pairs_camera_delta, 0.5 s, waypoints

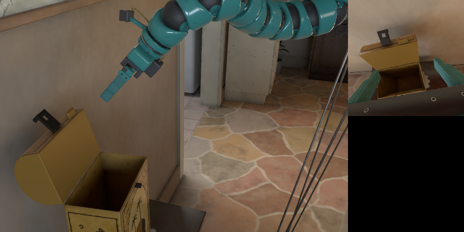R -131 -71 808, -65 61 45, 19 -44 88, 110. Camera 824, 0 -90 -45

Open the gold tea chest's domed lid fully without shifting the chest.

done
